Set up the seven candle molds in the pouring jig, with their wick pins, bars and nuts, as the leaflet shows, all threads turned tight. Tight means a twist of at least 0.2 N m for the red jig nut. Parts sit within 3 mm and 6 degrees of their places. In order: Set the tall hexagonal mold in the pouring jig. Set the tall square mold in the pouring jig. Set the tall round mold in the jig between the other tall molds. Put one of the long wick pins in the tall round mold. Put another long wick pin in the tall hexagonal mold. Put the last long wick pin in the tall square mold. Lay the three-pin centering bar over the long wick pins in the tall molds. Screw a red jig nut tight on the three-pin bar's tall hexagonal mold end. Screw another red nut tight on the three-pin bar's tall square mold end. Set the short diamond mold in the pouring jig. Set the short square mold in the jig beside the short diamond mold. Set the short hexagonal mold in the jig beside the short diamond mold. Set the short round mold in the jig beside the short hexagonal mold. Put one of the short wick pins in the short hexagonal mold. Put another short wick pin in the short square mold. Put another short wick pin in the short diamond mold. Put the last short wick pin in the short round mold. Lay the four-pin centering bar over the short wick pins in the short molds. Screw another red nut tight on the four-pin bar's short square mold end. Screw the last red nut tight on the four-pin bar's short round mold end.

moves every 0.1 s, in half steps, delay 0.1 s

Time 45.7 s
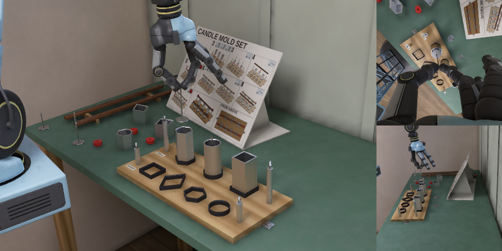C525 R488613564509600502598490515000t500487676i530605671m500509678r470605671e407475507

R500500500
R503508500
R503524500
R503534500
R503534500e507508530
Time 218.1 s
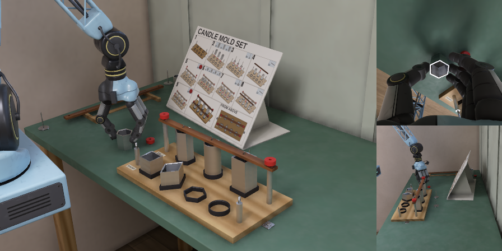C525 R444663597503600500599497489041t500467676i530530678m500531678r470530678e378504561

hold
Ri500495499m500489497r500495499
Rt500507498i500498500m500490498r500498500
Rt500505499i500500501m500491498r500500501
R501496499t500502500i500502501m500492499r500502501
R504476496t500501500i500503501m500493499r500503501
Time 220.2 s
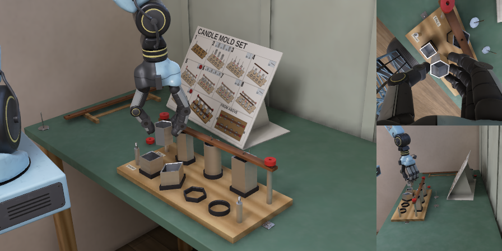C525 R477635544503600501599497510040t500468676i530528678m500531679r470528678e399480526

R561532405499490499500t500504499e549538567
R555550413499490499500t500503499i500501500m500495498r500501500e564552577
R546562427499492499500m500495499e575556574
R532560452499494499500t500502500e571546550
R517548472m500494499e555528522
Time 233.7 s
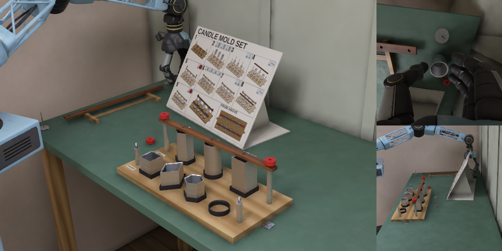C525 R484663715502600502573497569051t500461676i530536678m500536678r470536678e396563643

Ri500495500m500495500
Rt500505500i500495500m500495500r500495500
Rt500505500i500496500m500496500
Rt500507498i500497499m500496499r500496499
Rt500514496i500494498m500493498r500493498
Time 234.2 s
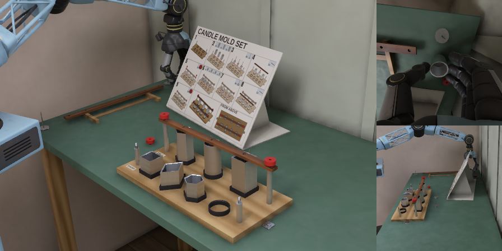C525 R484663715502600502573497569041t500467676i530530678m500531678r470529678e396563643

Rt500515495i500493498m500491497r500492497
Rt500511497i500496499r500496499
Rt500508498i500497500m500489498r500497500
Rt500505499i500500501m500489498r500500501
Rt500504500
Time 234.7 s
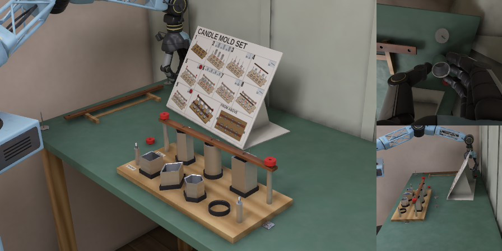C525 R484663715502600502573497569039t500472674i530523676m500534678r470522676e396563643

Rt500502500i500502501m500491499r500502501
R499496498t500501500i500503501m500493499r500503501
R499476496t500501500
R497448491t500501500i500503500m500494499r500503500
R491416474t500501500m500495499r500502500
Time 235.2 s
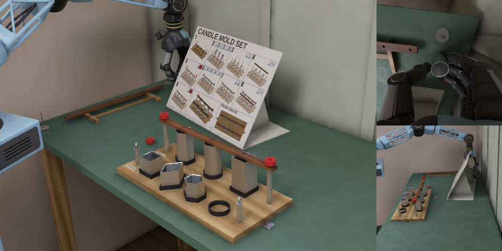C525 R484660715502600502573497569040t500469676i530526678m500532679r470525678e396562643

R486394458t500501500r500502500e462420481
R484382448t500501500e456414477
R482382447m500494498e460414471
R484382446t500502499r500499500e465416466
R481382445t500503499i500499500m500494499e466420463
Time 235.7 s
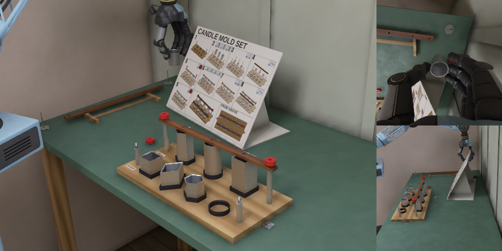C525 R480633704503600503573496569041t500467676i530528678m500531678r470527678e387541637

R481386439t500505499e465420459
R478398429t500506499r500499500e462422456
R474434407498502501500i500499500e452424453
R468474388t500504499e447428451
R464502377t500503499m500495499e448432448
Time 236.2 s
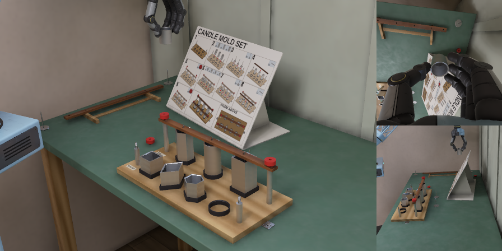C525 R474609684503600503573496568040t500468676i530527677m500532679r470525678e376520626

R467510374t500502499i500501500r500501500e454438446
R471514373t500501499e463442447
R473516372m500496499e470446445
R477516373496502501500t500503499m500495498e477450445
R481514371t500505499i500499500m500494498r500499500e485454444
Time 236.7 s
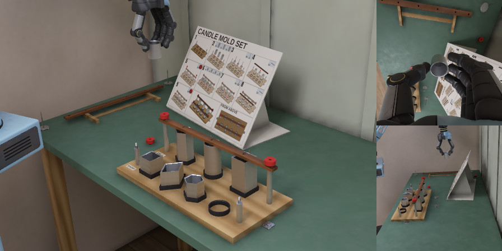C525 R466612652502600504573496568041t500467676i530527678m500531679r470526678e364502611

R487514371t500507499i500498500m500493499r500498500e491456444
R492514367t500508499m500493499e497458444
R496516368t500507499e504462446
R502514370498502501500t500504499m500493498e511466447
R508514370t500502499i500501500m500494498e519472451
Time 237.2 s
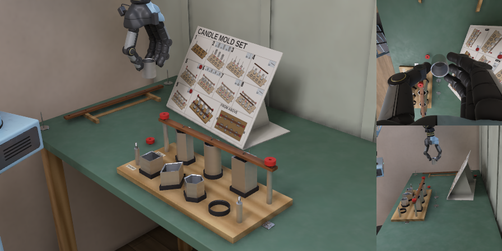C525 R463616618502600503574496567040t500469676i530526677m500532679r470524678e363490595

R515514372r500501500e524476454
R521516372497502499500t500501499i500502500m500495499e532480459
R526516373r500502500e538484463
R532514372m500495499r500501500e547488471
R537514375t500505499i500499500m500494499r500499500e551496482
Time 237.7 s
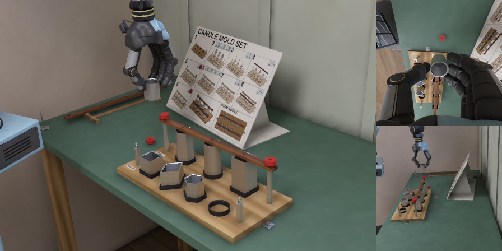C525 R468620584502600503574496567041t500467676i530527678m500531678r470525678e371484582

R539518387t500507499i500498500m500493499r500498500e554506498
R537522400t500508499e558512503
R538524408t500507499e561512500
R539524410t500504499m500493498e564514497
R539524412499502498500t500502499i500501500m500494498r500501500
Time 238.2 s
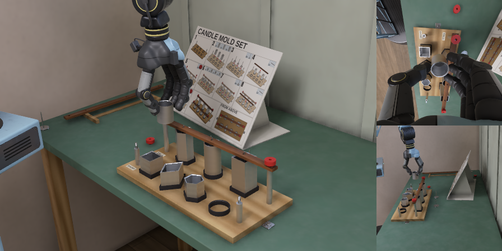C525 R477626557502600503575497567040t500469676i530526677m500532679r470524678e386485579

R539524417t500501499r500502500
R541524418t500501500i500502500m500495499
R543522417e575524491
R545524417t500503499m500495499
R548524418t500505499i500499500m500494499r500499500
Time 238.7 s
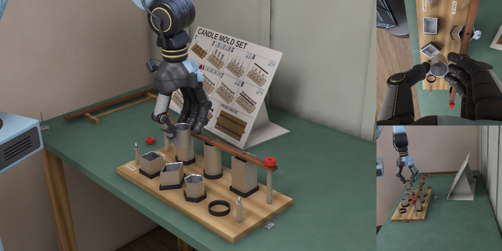C525 R488632535502600503575497566041t500467676i530527678m500531679r470526678e406489576

R550526413
R551528410497502499500
R553536410m500495499e586542472
R551552415t500503499e593550468
R544564425i500501500r500501500e587552465
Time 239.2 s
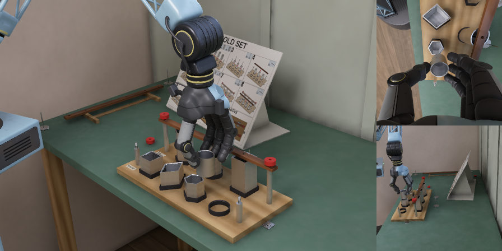C525 R502641512502600502576498565040t500468676i530526677m500531679r470525678e428498569

R530562447t500502499e566544471
R518548473t500502500e542532481
R505524490t500503499e518514492
Rt500505499i500499500m500494498r500499500
hold
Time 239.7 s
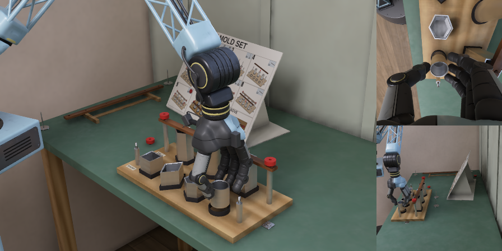C525 R507653502502600502576497565041t500467676i530527678m500531679r470526678e444509563

R501498502
Rt500504499m500495499
R500500500
R496508501499500498500i500501500r500501500
R495518504497500497500t500503499
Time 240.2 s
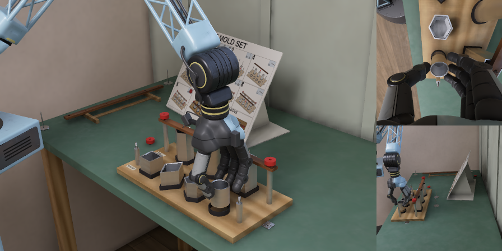C525 R507653502502600502576497565040t500468676i530526677m500531678r470525678e443508563

R498524505497500497500
R498526505m500494499
R498520501t500504499i500499500r500499500
Rt500505499
hold
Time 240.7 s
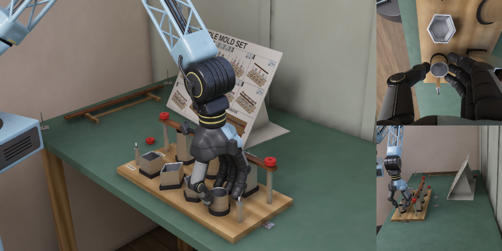C525 R507659503504600500575497566040t500468676i530527678m500531678r470525678e445510563

hold
Rt500504499m500495499
Rt500502500m500498500
Rt500499500m500501500
Ri500501500r500501500
Rt500499500i500502500m500501500r500502500
Rt500499500m500501500
Rt500498500i500503500m500502500r500503500
Rt500494500i500507500m500505500r500507500
Ri500507500m500504499r500509500
Rt500497500
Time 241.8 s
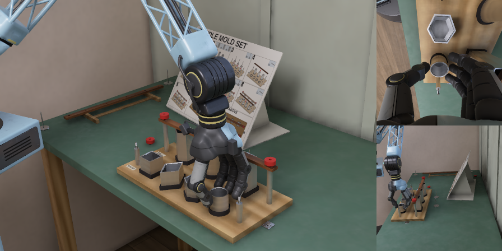C525 R507659503504600500575497566047t500464676i530530678m500535679r470528678e445510563

Rm500500499 E498500
Ri500502500 E481500
E451500
E420500
E402500
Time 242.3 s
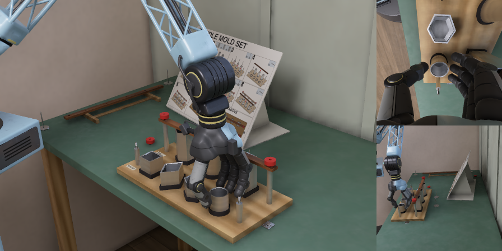C525 R507659503504600500575497566052t500461676i530536678m500536678r470535678e445510563

E406500
E432500
hold
R500500500
hold
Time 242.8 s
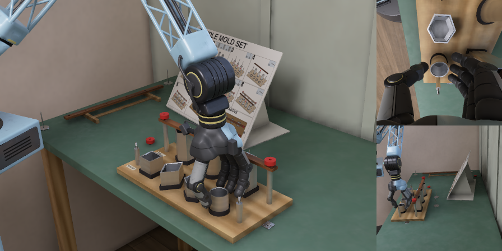C525 R507659503504600500575497566052t500461676i530536678m500536678r470535678e445510563

hold
hold
hold
R500480500
R500458500e479482508
R500430500e464472510
